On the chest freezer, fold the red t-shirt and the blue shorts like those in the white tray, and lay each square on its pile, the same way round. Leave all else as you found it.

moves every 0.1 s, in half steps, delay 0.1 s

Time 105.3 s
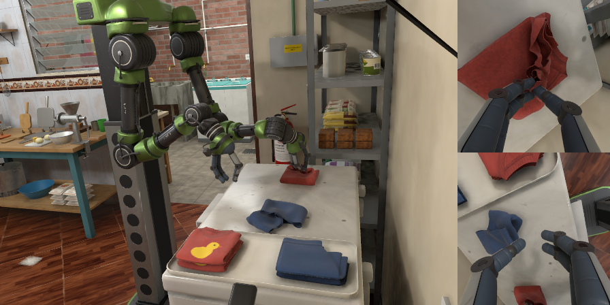C518 R492609529513599494418514555024t500478645i512520647m488520646e399594574 L568633603526596514583471547000t500507647i512494648m488495648e477590647

L503486503496500507500
L507482504493500510500
L510478507492500512500m500511495
L512476508491500516500
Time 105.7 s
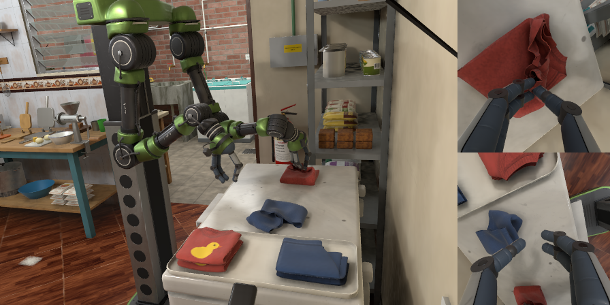C518 R492609529513599494418514555024t500478645i512520647m488520646e399594574 L568631604522597513584474548000t500507647i512494648m488495648e478590647

L514476508489500518500
L514482508489500518500
L516486511489500518500
L518490511489498518500
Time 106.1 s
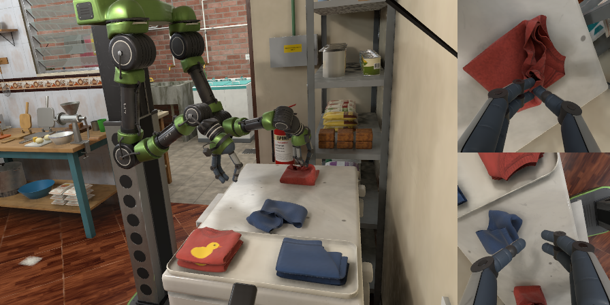C518 R492609529513599494418514555024t500478645i512520647m488520646e399594574 L571628605513599507586485549000t500507647i512494648m488495648e482588646

L517494513489494518500
L517498513489492518500
L517500515489490518500
L518500516489490516500
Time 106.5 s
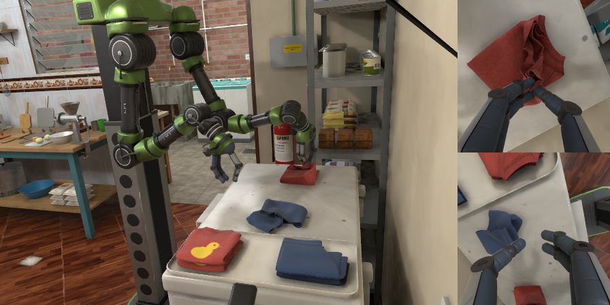C518 R492609529513599494418514555024t500478645i512520647m488520646e399594574 L573627606503600501586497551000t500507647i512494648m488495648e487586646

L520498516489490516500
L518500516489490516500
L518500516487490515500
L516502517487490517500
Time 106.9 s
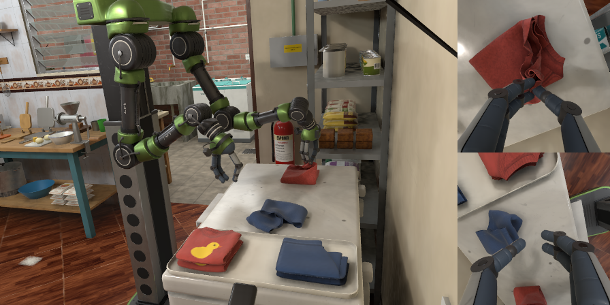C518 R492609529513599494418514555024t500478645i512520647m488520646e399594574 L577627608494600495583508556000t500507647i512494648m488495648e492584646

L518502517489492518500
L518502517489494518500
L518506517489496516500
L516510517487498515500
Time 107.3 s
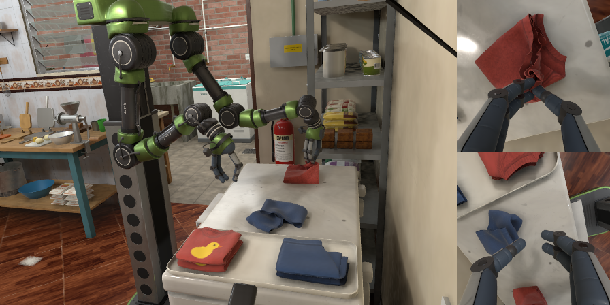C518 R492609529513599494418514555024t500478645i512520647m488520646e399594574 L579628611484598489579519559000t500507647i512494648m488495648e498581646

L516514517487498517500
L516520517485500517500
L514524516485500517500
L514526516487500515500
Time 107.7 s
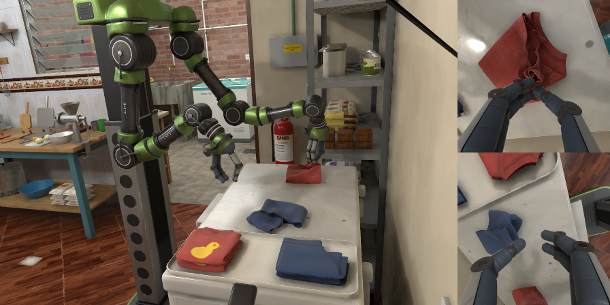C518 R492609529513599494418514555024t500478645i512520647m488520646e399594574 L582630613475595482575531558000t500507647i512494648m488495648e503578648

L511524513487500515500
L509522513490500512500
L506518510491500510500
L504512507
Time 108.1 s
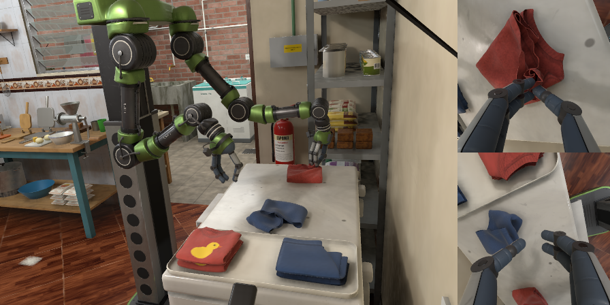C518 R492609529513599494418514555024t500478645i512520647m488520646e399594574 L584634615467591475572541555000t500507647i512494648m488495648e509575649

L503506505497500503500
L501504502
L499502502499500502500
hold
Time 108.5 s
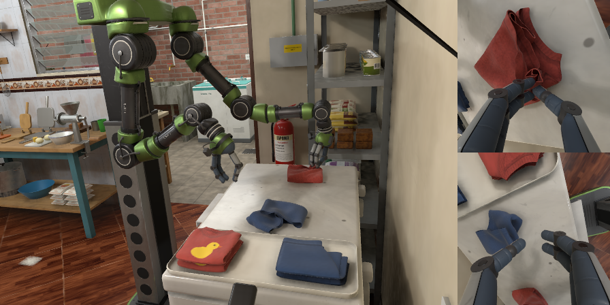C518 R492609529513599494418514555024t500478645i512520647m488520646e399594574 L585636616464589473571545554000t500507647i512494648m488495648e511574650

hold
L498498501
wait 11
L498498501m500510495
L496496501t500493496i500504497m500504497
L495496503t500506498i500493498m500492498
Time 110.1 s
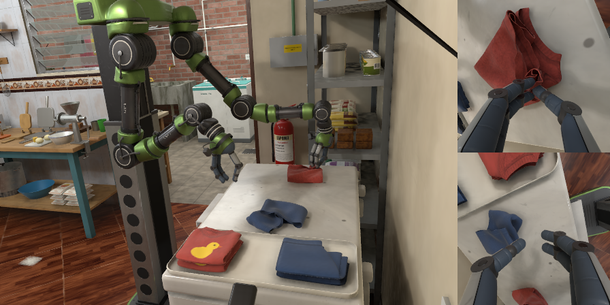C518 R492609529513599494418514555024t500478645i512520647m488520646e399594574 L585636616464589473571545554000t500507647i512494648m488495648e511573650

L493494502t500515499i500486499m500485499
Lt500518499i500484499m500483499
L495496503t500513500m500487500
L495496503t500505500i500494500m500494500
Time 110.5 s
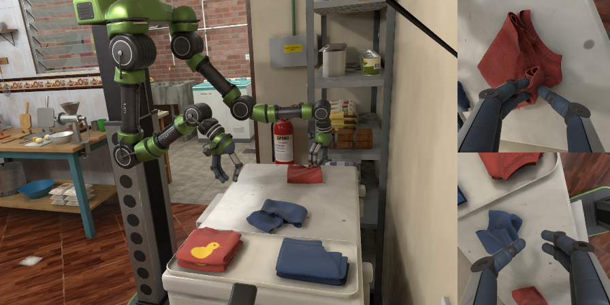C518 R492609529513599494418514555024t500478645i512520647m488520646e399594574 L584636616464589473571545554017t500518645i512483647m488484646e510574650

L495496503i500498500
L495496505
L496496505
L498498506
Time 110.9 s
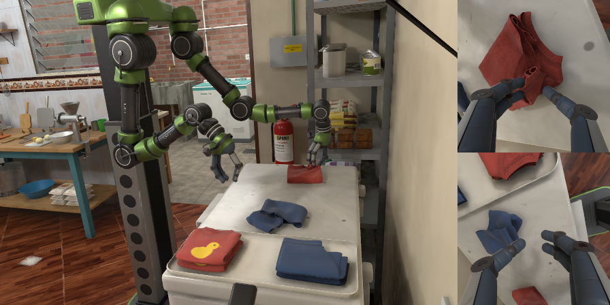C518 R492609529513599494418514555024t500478645i512520647m488520646e399594574 L584636616464589473571545554028t500523645i512478646m488478646e510574650

L500498506
L502498509
L501496513
L503496519
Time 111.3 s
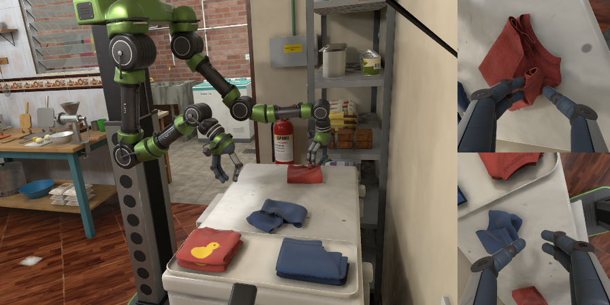C518 R492609529513599494418514555024t500478645i512520647m488520646e399594574 L584635617464589473571545554028t500523645i512478646m488478646e510574651

L502494523
L501492525
L499488525501500498500
L497484520504500495500
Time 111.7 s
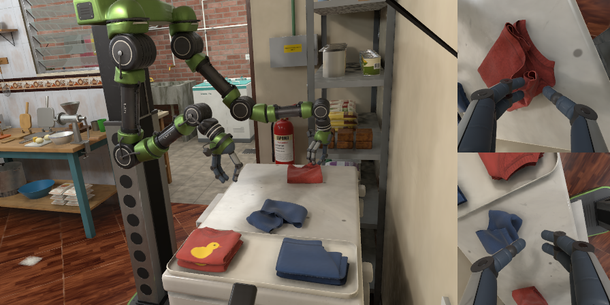C518 R492609529513599494418514555024t500478645i512520647m488520646e399594574 L585635621464589473571545554028t500523645i512478646m488478646e510575652

L492482514504500493500
L489478509507500491500
L487476509507500490500
L487472509509500490500
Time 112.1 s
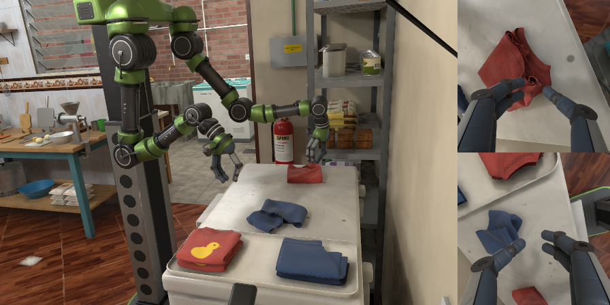C518 R492609529513599494418514555024t500478645i512520647m488520646e399594574 L584632623467591474572542555028t500523645i512478646m488478646e507577653

L485470508509500490500
L486466506507500490500
L484468506507500491500
L486472504506500493500
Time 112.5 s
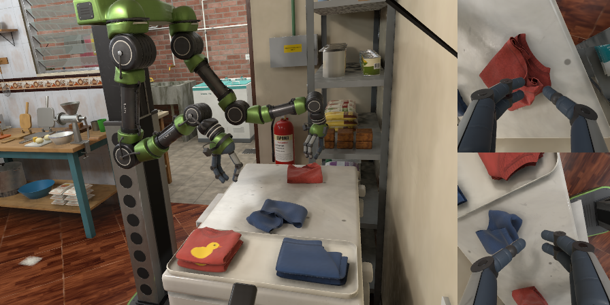C518 R492609529513599494418514555024t500478645i512520647m488520646e399594574 L582628625472594479574535557028t500523645i512478646m488478646e503580653

L490478506505500495500
hold
hold
hold
